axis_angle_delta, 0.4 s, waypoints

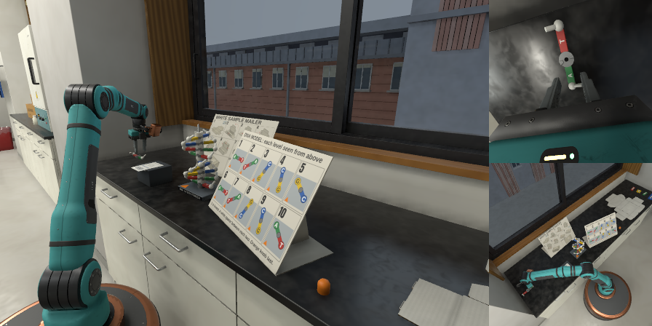R 519 719 855, -2 17 -99, 99 11 0, 38. Base. Camera 55 -887 1231, 58 76 -28, 79 -61 -1

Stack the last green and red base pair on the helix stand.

position: -0.3 0.4 -3.5; rotation: -0.10 0.11 -0.99 0.5
